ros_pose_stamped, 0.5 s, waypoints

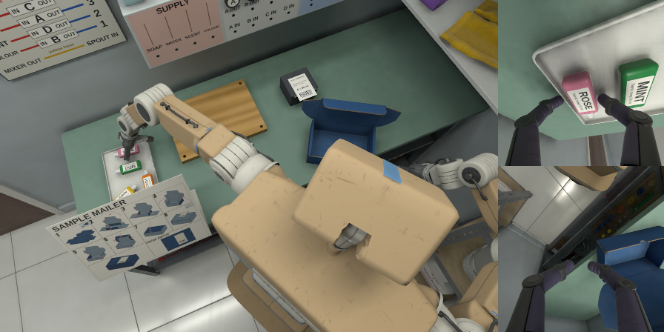R 448 -55 155, 20 29 -94, -36 91 20, 20, tips 0 -19 146, 0 18 146. L -106 808 23, -29 29 -91, -70 -71 0, 53, tips 0 34 146, 0 -35 147. Base. Camera -145 42 1173, 25 28 -93, 67 -74 -4
right_pose: {position: {x: 0.4479, y: -0.0550, z: 0.1552}, orientation: {x: -0.168, y: 0.969, z: 0.126, w: 0.127}}
right_gripper: {position: 0.0205}
right_thumb: {thumb_x: 0.0000, thumb_y: -0.0191, thumb_z: 0.1462}
right_index: {index_x: 0.0000, index_y: 0.0180, index_z: 0.1463}
left_pose: {position: {x: -0.1063, y: 0.8076, z: 0.0229}, orientation: {x: -0.904, y: 0.372, z: 0.195, w: 0.082}}
left_gripper: {position: 0.0526}
left_thumb: {thumb_x: 0.0000, thumb_y: 0.0344, thumb_z: 0.1457}
left_index: {index_x: 0.0000, index_y: -0.0348, index_z: 0.1467}
base: {forward: 0.0000, left: 0.0000, turn_left: 0.000}

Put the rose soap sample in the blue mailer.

right_pose: {position: {x: 0.4481, y: -0.0550, z: 0.1551}, orientation: {x: -0.161, y: 0.970, z: 0.126, w: 0.131}}
right_gripper: {position: 0.0212}
right_thumb: {thumb_x: 0.0000, thumb_y: -0.0189, thumb_z: 0.1462}
right_index: {index_x: 0.0000, index_y: 0.0176, index_z: 0.1463}
left_pose: {position: {x: -0.1101, y: 0.7997, z: 0.0344}, orientation: {x: -0.904, y: 0.372, z: 0.195, w: 0.082}}
left_gripper: {position: 0.0510}
left_thumb: {thumb_x: 0.0000, thumb_y: 0.0346, thumb_z: 0.1466}
left_index: {index_x: 0.0000, index_y: -0.0341, index_z: 0.1473}
